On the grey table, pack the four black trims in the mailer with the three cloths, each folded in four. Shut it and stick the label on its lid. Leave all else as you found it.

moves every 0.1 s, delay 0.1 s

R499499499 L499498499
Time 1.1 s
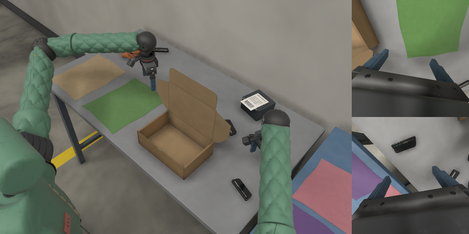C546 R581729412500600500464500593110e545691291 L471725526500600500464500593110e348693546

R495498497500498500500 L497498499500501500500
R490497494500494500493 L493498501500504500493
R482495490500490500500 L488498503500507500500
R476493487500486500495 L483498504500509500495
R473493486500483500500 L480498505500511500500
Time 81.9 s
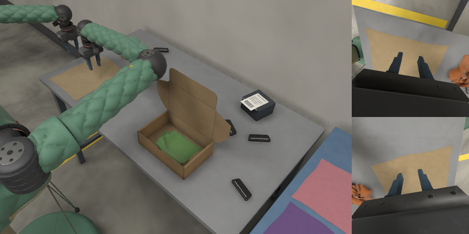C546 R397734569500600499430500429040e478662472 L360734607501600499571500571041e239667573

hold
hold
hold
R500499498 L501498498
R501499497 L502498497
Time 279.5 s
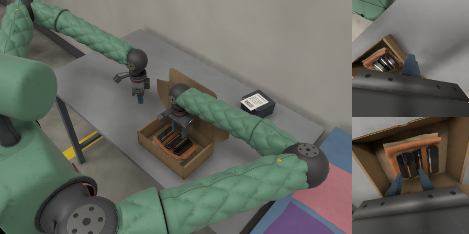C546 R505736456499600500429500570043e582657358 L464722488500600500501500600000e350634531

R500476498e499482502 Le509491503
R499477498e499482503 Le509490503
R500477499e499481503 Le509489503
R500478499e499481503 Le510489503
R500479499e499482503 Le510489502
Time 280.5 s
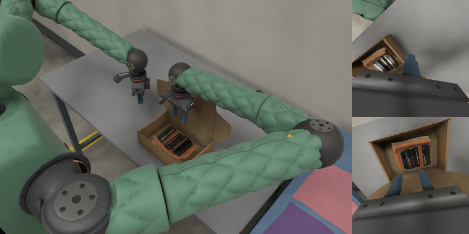C546 R505713456499600500429500570043e582633358 L464722488500600500501500600000e356620533

R500486498e499489503 Le508493502
R499489498e499493503
R499490499e499495503 Le506497501
R500493499e499498503 L500497499e506496501
R500494499
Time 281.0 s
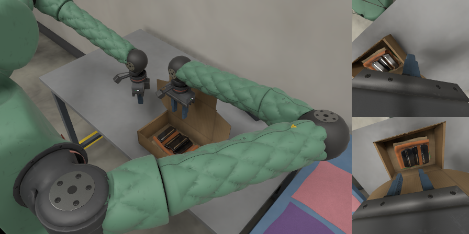C546 R505707456499600500429500570043e582628358 L464722488500600500501500600000e357618534

R500497498
hold
hold
hold
R504498491501497500500 L498497501500502499500
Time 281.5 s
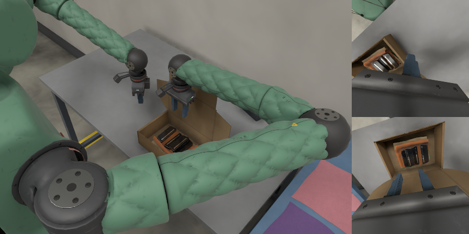C546 R505706456499600500429500570043e582627358 L464722488500600500501500600000e357617534

R509497482502493501495 L497496505499504498507
R515496473503490502500 L496494508498506497500
R519496466504487502500 L495493511497507496508
R521497464505485502497e511502450 L495493512497508496500
R521498467505485503495e508501452 L496494512497509496503
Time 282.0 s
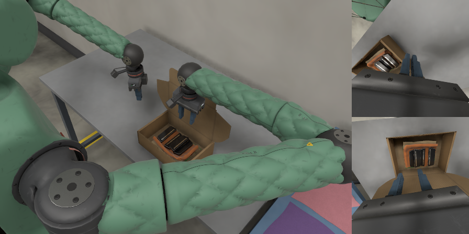C546 R514705442496600506416493554035e588627336 L462719493506600495513504599006e347617532

R521498469505485503497 L498494513497509496500
R521498472505484503496 L499495513497509496500
R520497476505484502500 L500495510497509495500e492499499
R520499478505485502500 L501496508497508495504e496501499
R519499480505485501500 L502496507498507496500
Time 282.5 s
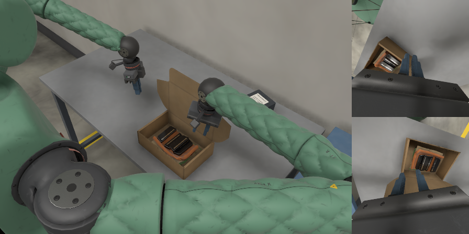C546 R524704429489599513405486528029e590628314 L461717500512599488528508596012e339618531

R520500481505484500497 L503497506499507496500
R521498483505485499500 L504495506499507495500
R521500485506485499500 L503497506499507495500
R521500487506485500500 L503497506499507496500
R522500488506485500496e496500478 L504497506499507496503
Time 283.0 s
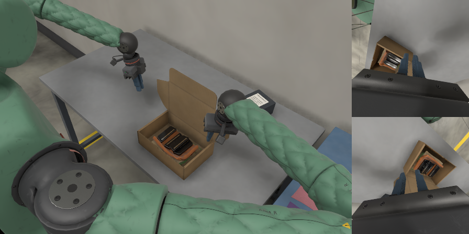C546 R536705420484597519401484498026e588630294 L463716504519597484542507591012e335620530

R522500490506485499500 L504497506499507496500
R521500492506484499500 L504497506499508496500
R519500495506485500500 L505498506499507496500
R518501497506485499496 L505498506498507495503
R516501500506484499500 L505498506498507495500
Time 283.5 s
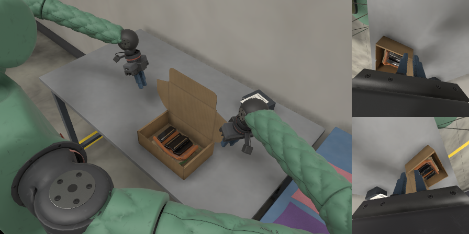C546 R549706416478594525407487464018e585631280 L466716508524594477556506583018e333622530

R513501504506485500500 L506498506499507496500
R512501509506485499500 L508498506499507496500
R510503514507486499500 L510498505499506496500e512502503
R509505522508486499500e505507522 L513499502500506496500e517501505
R509506527508486499500e506504528 L516498500500506496500e519503505
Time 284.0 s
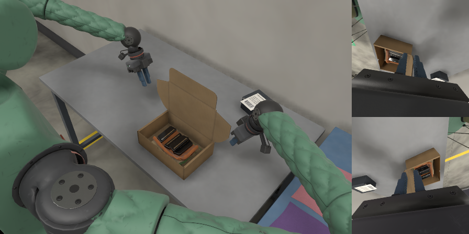C546 R555709423471591529422495438018e586635283 L472716511528592472567502575018e336623531

R507504525506489499500 L514498500500504496500e517503504
R503505519505493499500 L510501499500503498500e515506504
R501500510503496499500e502506515 L505498499e513503502
L501498498500500499500e510499502
R499499498 Le506504501
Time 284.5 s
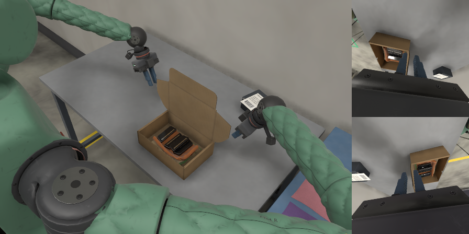C546 R558711432468589531430500428018e587636290 L477716511530591470570500571018e340624531

L499496499
hold
hold
hold
R499500499 L500500499
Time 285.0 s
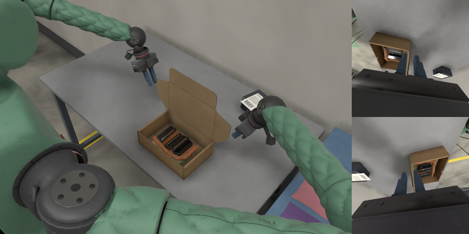C546 R558710432468589532430500429018e587636290 L477715511530591471570500571018e340624531

L501500498
R499499499
R499499499
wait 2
R496499502 L502499497
R493500505 L505500494
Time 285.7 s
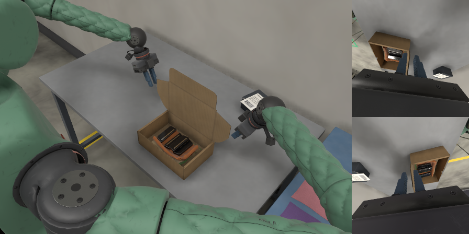C546 R557711432468589532430500429018e587636291 L477716511530591471570500571018e341624532

R490502509500500501500 L508501491
R488503511500500501497e503502520 L510503488500500500497
R486504512 L512503487
R486503512 L511503487e523501504
R489503509501500500497e501506518 L509502489500500500495e520500503
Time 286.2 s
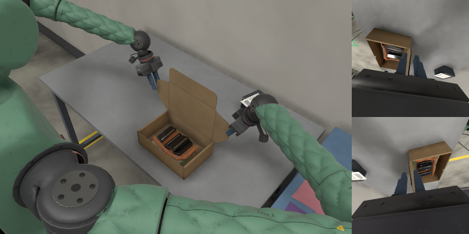C546 R552713438467589531430499429015e588636299 L483718506530591470570500571015e348625533

R492502506 L506502491
L502502495
hold
R499498499
hold
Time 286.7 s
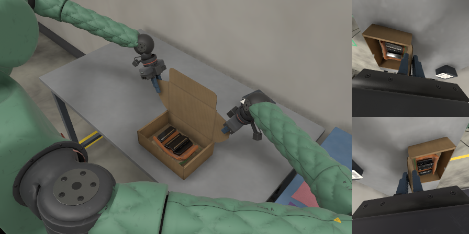C546 R549714440467589532430500429012e588638300 L485719503530591470570500571012e350624533

hold
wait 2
R499498499 L499497498
hold
hold
R500498499
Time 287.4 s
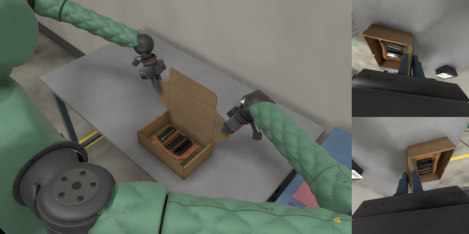C546 R549714440467589532430500429012e588638300 L485719503530591470570500571012e350624533

hold
R499498499500500500497 L500499499500500500497
R499499499500500500497
hold
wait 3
R499498499500503500500 L498499499500498500500
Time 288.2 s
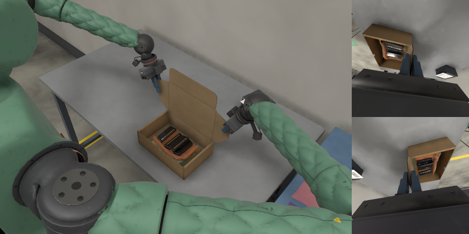C546 R549714440467589532430500429008e588638300 L485719503530591470570500571008e350624533

R498499498500506500503 L498499498500495500503
R496499496500509500503 L497499496500492499503
R495499495500511500503 L496499495500489499503
R495499495500512499497 L496499495499488499497
R495499496499511499500 L496498495499488498500e498498500
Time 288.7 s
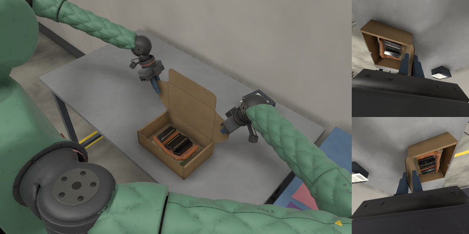C546 R547714439473589537420500440011e588638297 L484719502535590475559500581011e347624533

R495499497500511500500 L496499494499488498500e498498500
R494499497500512500497 L497499494499488498500
R494500496500512500500 L498499494499489498500
R495499497500512500505 L498497495500489498500
R495499497500512500500 L498498493500488498500
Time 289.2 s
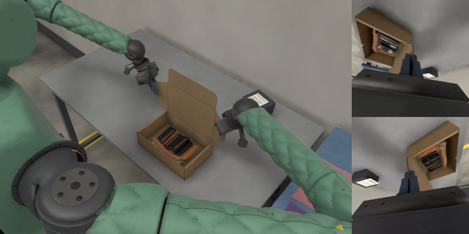C546 R545714438482589542409500459003e588638295 L482719499543588481540500592006e342624532

R494499497500512500500e501500505 L498498493499488497500
R493499498500512500497 L498498493499488497500
R493498499500512500500 L499498494499488497500
R494498499500512500500 L499498494500488497500e503505501
R494499499500512500509e501505507 L499499493500488497500e503506501
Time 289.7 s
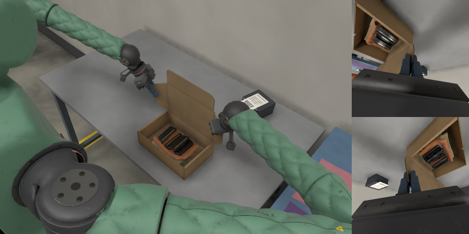C546 R542714437492589544402500481004e588638296 L482719496550586491518500598007e339627531

R494498498501512501500e500505506 L499499494500488497500e501510501
R494498498501512501500e501504505 L499498494500488497500e502511500
R493499499500511501500e501507510 L499498493500488496500e502511499
R493499500500511500500e501507511 L500499494500488496500
R495499500500509500500 L500499495500490497500
